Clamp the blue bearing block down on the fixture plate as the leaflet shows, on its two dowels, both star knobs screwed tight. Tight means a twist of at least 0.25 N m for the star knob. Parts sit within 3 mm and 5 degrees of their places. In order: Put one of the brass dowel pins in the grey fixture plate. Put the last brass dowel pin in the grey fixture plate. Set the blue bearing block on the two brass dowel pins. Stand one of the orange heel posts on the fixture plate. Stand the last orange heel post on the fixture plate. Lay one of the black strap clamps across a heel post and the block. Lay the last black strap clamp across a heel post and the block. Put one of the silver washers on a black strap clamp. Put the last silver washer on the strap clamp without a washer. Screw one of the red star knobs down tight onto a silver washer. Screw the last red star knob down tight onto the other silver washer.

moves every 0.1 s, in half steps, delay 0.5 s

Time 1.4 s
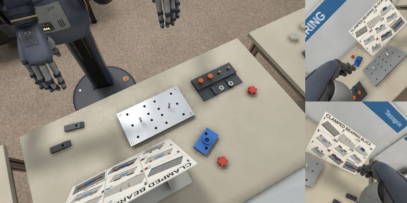C565 R430621330500600500525500403096t515488623i521606624m504606625r487607622l472604602e348589329 L503620382500600500475500597096t515512623i521394624m504394625r487393622l472396602e510605478

hold
Lm500502500
Li498500500m500519499r500511501l500502501
Li496500500m500544485r500542494l502524507
Li495500500m502555462r502563467l506554496
Lm502541456r503551448l507561468
Li498500500m502518469l505539455
Ll501511465
Lm500501494l500499484
Lt500499500i500501500m500500495r500499495l500499494
R500494500 L506506499t500491501i500509501
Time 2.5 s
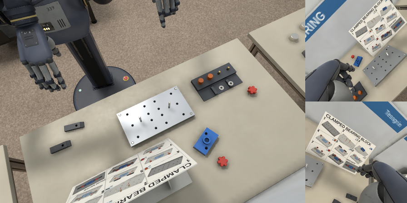C565 R430621330500600500525500403096t515488623i521606624m504606625r487607622l472604602e348589329 L503620382500600500475500597073t515512623i516395624m505452591r489457591l477450597e510605478

R500484500e496484509 L516514498t500487501i500511501
R500472500e492468519 L532528500t500485501i500515501
R499462502e491460525 L550542500t500487500i500514500
R501460503e491458528 L566554498t500487500i500513500
R500464500e493460529 L574562497t500486500i500512500
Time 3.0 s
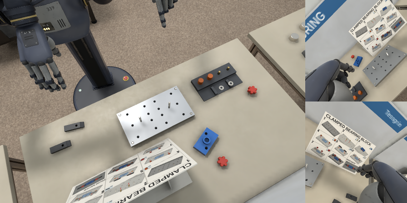C565 R430620330500600500525500403096t515488623i521606624m504606625r487607622l472604602e348589330 L504621382500600500475500597063t515507624i516401625m506457574r490460567l478461560e510605478

R500472500e493468524 L577566496t500487500i500512500
R498480499e495476518 L577566496500498500500t500490500i500512500
R498488499e497486512 L577566496t500491500i500505500
L575568495499498497500t500497500i500504500
R500500500 L575568495t500497500i499503500
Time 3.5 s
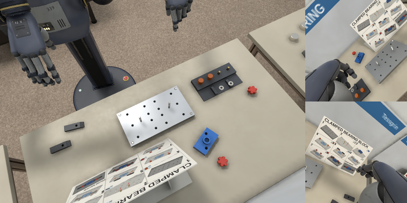C565 R430611330500600500525500403096t515488623i521606624m504606625r487607622l472604602e345579336 L519634381500600500475500597034t515487624i516420625m506457574r490460566l478461560e509610481

L577568496t500497499i500504499l500500499
L577568496t501483496i502516496m500500498r500500498l501499498
L577568496t500495499i500506499m500499500r500500499l500500499
R500500500 L574570497t501486496i501514496m500500498r500500498l500500498
L574570497t499508502i498491502m500500502r500500501l500500501
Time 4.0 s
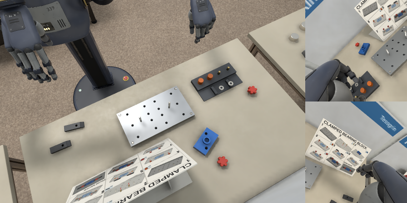C565 R430609330500600500525500403096t515488623i521606624m504606625r487607622l472604602e345575339 L542654380500600500474500596017t515476624i515431625m506457574r490460566l478461560e511613479

L574570497i499491502
L573570496500498500500
L568568495
L565566496
L553558497499498497500
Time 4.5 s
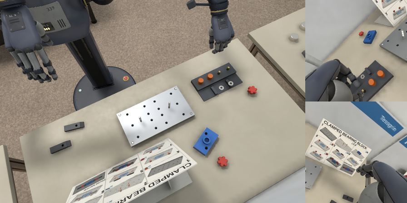C565 R430609330500600500525500403096t515488623i521606624m504606625r487607622l472604602e345575339 L562672380500600500474500596000t516463622i516443623m506457572r490460565l478461558e518618472

L534548499
L519540501
L507536500
L500528500
L498520499
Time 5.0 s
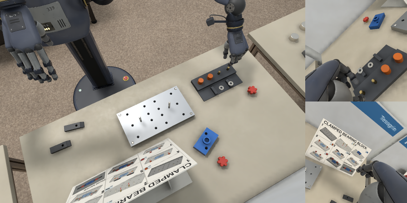C565 R430609330500600500525500403096t515488623i521606624m504606625r487607622l472604602e345575339 L581692379500600500472500596014t515474624i515433625m506457575r490460566l479461560e524625460

L499512502
hold
hold
L498498499
hold
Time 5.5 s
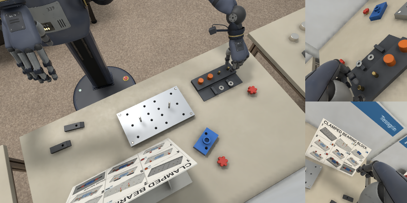C565 R430609330500600500525500403096t515488623i521606624m504606625r487607622l472604602e345575339 L583700379500600500472500596014t515474624i515433625m506457575r490460566l479461560e526627456

hold
L498498496
L499498494
hold
L499500497
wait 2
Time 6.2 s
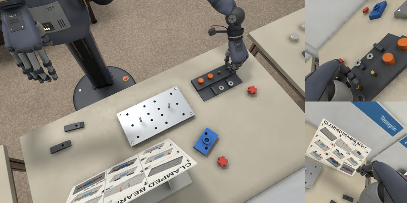C565 R430609330500600500525500403096t515488623i521606624m504606625r487607622l472604602e345575339 L582701379500600500472500596014t515474624i515433625m506457575r490460566l479461560e526627456

Lt501495500i500504500
hold
Lt500495500
Lt500496500i500504500
Lt500496500i500504500
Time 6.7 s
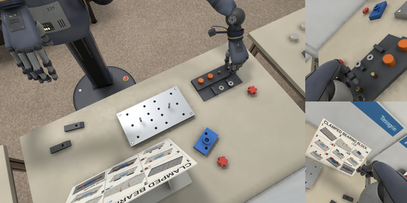C565 R430609330500600500525500403096t515488623i521606624m504606625r487607622l472604602e345575339 L582700378500600500472500596014t515474624i515433625m506457575r490460566l479461560e526627456

Lt500496500i500504500
Lt500496500i501504500
Lt499500500i500501500
Lt500496499i501505499m500500499r500500499l500500499
Lt501492497i501508497m500500497r500500497l500500497
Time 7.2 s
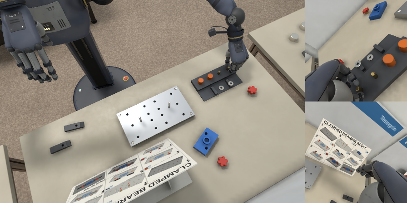C565 R430609330500600500525500403096t515488623i521606624m504606625r487607622l472604602e345575339 L582700378500600500472500596004t515467624i516439625m506457575r490460566l479461560e526627456

L499496502t501489496i501510496l501500497
L499482502m500500497r500500497
L497468498500502500500i502509497m500500497r500500497l501499498
L486458493500504500500m500500497l501500498
L471452483500506500500m500500497r500500497l500500498
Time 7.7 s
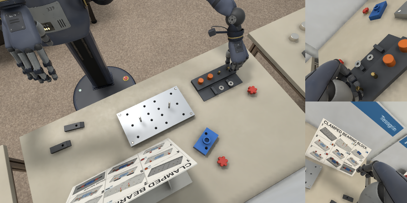C565 R430609330500600500525500403096t515488623i521606624m504606625r487607622l472604602e345575339 L582700378500600500472500596000t515463624i516443625m506457573r490460564l478461558e526627456

L446452469500510500500m500500497r500500497l500500498
L425454457500512500500
L414458452500514500500i501510497m500500497r500499497l500499498
L409464449500516500500
L409472449501518503500m500500497l500499498
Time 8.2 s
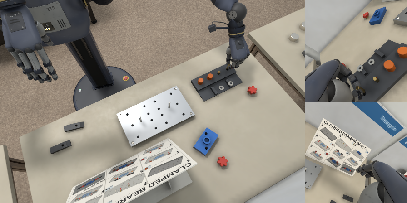C565 R430609330500600500525500403096t515488623i521606624m504606625r487607622l472604602e345575339 L579692376500600500475500597000t515463623i517443625m506456569r490460561l479460555e525625458

L407478448501518503500m500499498r499499499
L409480446500518500500
L409484446500516500500
L406488447499516502500m500499499r500498499l500499500
L406492447499518502500
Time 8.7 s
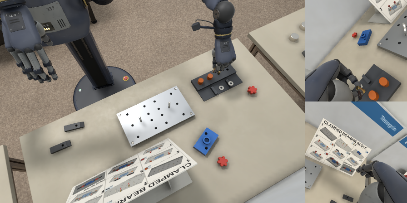C565 R430609330500600500525500403096t515488623i521606624m504606625r487607622l472604602e345575339 L556681363500600500489500599000t515463623i517443625m506456565r491459557l479459552e525624459

L406498447500518500500
L406506447500516500500
L407516448499516502500
L411524450499516502500e509524436
L424538456500514500500e504522440
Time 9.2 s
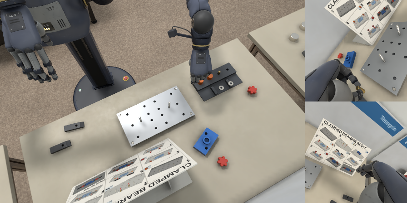C565 R430609330500600500525500403096t515488623i521606624m504606625r487607622l472604602e345575339 L530677348500600500505500600000t515463623i517443625m506455563r490457556l478458551e528627451

L440548464500512500500e502520451
L460554480500508500500
L482548491
L494538498
L499524502
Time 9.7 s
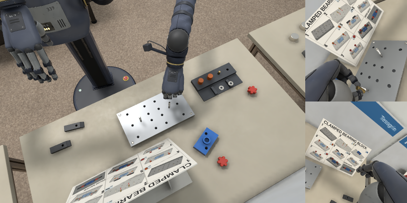C565 R430609330500600500525500403096t515488623i521606624m504606625r487607622l472604602e345575339 L506683333500600500520500598000t515463623i517443625m506454563r490457556l478458551e530634434

L500510500
Lt502491497
hold
hold
L500500500497500501500
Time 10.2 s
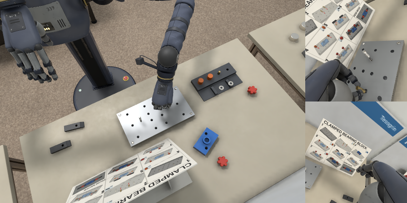C565 R430609330500600500525500403096t515488623i521606624m504606625r487607622l472604602e345575339 L500694330500600500524500597000t515463623i517443625m506454563r490457556l478458551e530638429

L499500502493500503500
L499502504491500503500
L499502504488500504500
L501502503488500504500
L499506502
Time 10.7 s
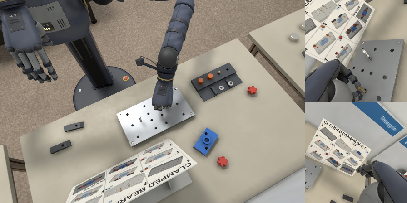C565 R430609330500600500525500403096t515488623i521606624m504606625r487607622l472604602e345575339 L500695330500600499524501597000t515463623i517443625m506454563r490457556l478458551e530638429

L500510500
L500510500
L500510500
L499510502
L499508502
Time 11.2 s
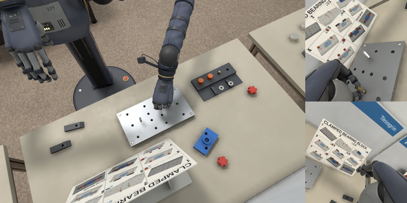C565 R430609330500600500525500403096t515488623i521606624m504606625r487607622l472604602e345575339 L500696331497599490524510597000t515463623i517443625m506454563r490457556l478458551e530637434

L500508500
L500510500
hold
hold
Lt501492498
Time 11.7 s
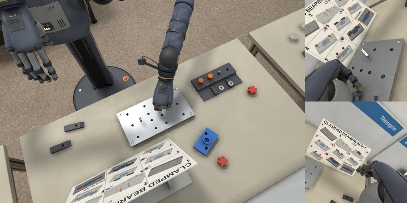C565 R430609330500600500525500403096t515488623i521606624m504606625r487607622l472604602e345575339 L500699331497599490524510597000t515463623i516443625m506454563r490457556l478458551e530638433

Lt501496499i501505498
L500496500t500501500i500499500
L500494500t500501500i500498500
L499490502t500503500i499497500
L499482502t500504500i499497500
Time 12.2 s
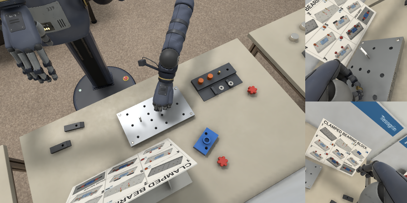C565 R430609330500600500525500403096t515488623i521606624m504606625r487607622l472604602e345575339 L500700330497599490524510597000t515463623i516443625m506454563r490457556l478458551e530638433

L502470501t500507500i499493500m500501503r500502502l500501502
L509454504t500506500r500501504
L521442512500498500500t500505500i499495500m500501507r500502507l501502505
L541442525501494498500m500500503l500501503
L560450536503492499500m500502505r500500504l501502504
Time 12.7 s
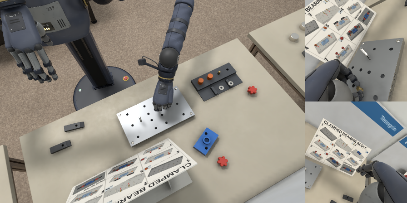C565 R430609330500600500525500403096t515488623i521606624m504606625r487607622l472604602e345575339 L500698331497599490524510597004t515466624i516440625m506454563r490457556l478458551e530637434

L575466546504490501500m500501504r500500502l501501503
L585480550503488499500m500500505r500500502
L591492551503486499500t500501501m500500502l500500502
L591500551506486499500m500500502r500500502
L588506552506488499500m500500501r500501501
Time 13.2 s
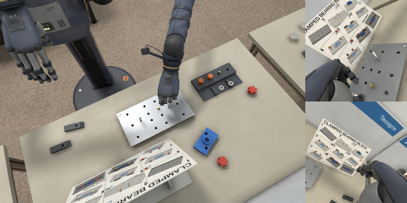C565 R430609330500600500525500403096t515488623i521606624m504606625r487607622l472604602e345575339 L509684336498600491520509598014t515473624i515433625m506456569r490459563l478460556e529632442

L588512552504488501500
L590516553503488499500
L588518552504488498500e494500520
L586522551506488499500
L586526548503488499500
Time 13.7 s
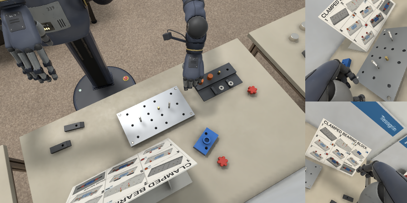C565 R430609330500600500525500403096t515488623i521606624m504606625r487607622l472604602e345575339 L534681350499600495508505600014t515474625i515433625m507457574r490459566l479461559e526625455

L580532546503488499500
L571532541504488498500
L554532531504492498500
L534532521503496499500
L517532511
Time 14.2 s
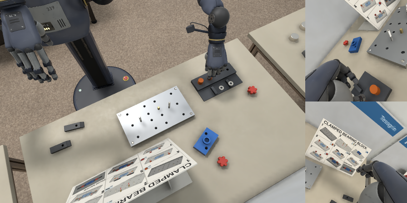C565 R430609330500600500525500403096t515488623i521606624m504606625r487607622l472604602e345575339 L558687365500600498496502600014t515474625i515433625m507457574r490460566l479461559e525624459

L505532503
L500526500
L498516499
L500508500
hold
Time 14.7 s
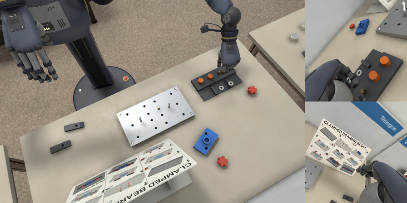C565 R430609330500600500525500403096t515488623i521606624m504606625r487607622l472604602e345575339 L571696373500600500490500599014t515474625i515433625m507457574r490460566l479461559e525625457

hold
hold
Lt500494500i500505500
hold
Lt500494500i500505500
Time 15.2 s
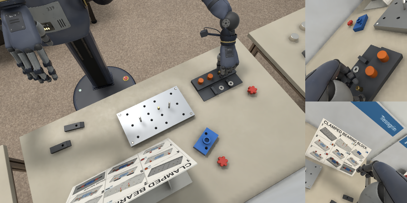C565 R430609330500600500525500403096t515488623i521606624m504606625r487607622l472604602e345575339 L571701373500600500490500599014t515474625i515433625m507457574r490460566l479461559e526626456

Lt500494500i501505500
Lt500495500i501505500
Lt500495500i501505500
Lt500496499i500503499
Lt501492497i501507497m500500498r500500498l500500499
Lt501488496i502511496m500500497r500500497l501500497
Lt501489496m500500497r500500497
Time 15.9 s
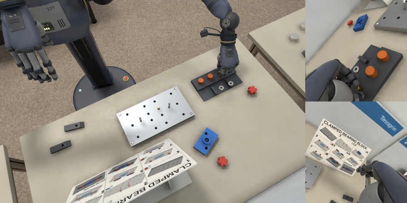C565 R430609330500600500525500403096t515488623i521606624m504606625r487607622l472604602e345575339 L571701373500600500490500599003t515466625i516439626m507457574r490460566l479461559e526626456

L498492499m500500497r500500497l501499497
L498476499m500500497r500500497l501499498
L492462497m500500497r500500497l500499498
L481454489m500500497r500500497l500500498
L460452473
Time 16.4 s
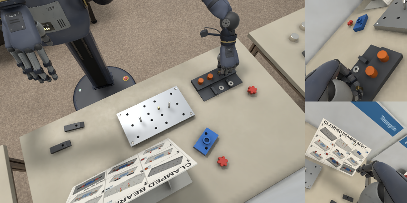C565 R430609330500600500525500403096t515488623i521606624m504606625r487607622l472604602e345575339 L571701373500600500490500599000t515462624i516442625m507457572r490460564l479461557e526626456

L438452456m500500497r500499497l500499498
L423456446
L416462442
L413468439t502491497m500499498r499499499l500499499
L410474440
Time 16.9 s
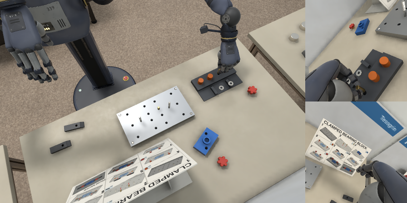C565 R430609330500600500525500403096t515488623i521606624m504606625r487607622l472604602e345575339 L568692371500600500490500599000t515462624i517442625m507457567r490460559l479460554e525624458

L411478438
L411482438t502490497m500499499r500498499l500500499
L411486438
L411490438
L409494439
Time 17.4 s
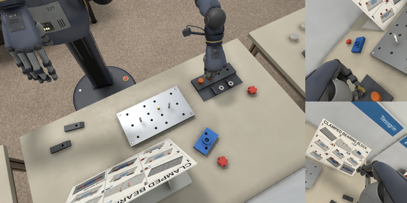C565 R430609330500600500525500403096t515488623i521606624m504606625r487607622l472604602e345575339 L546681355501600500490500599000t515462624i517442625m507456564r490459557l478459552e526625455

L409500439
L411508438e502528417
L411518438e497526414
L418530443
L430544453
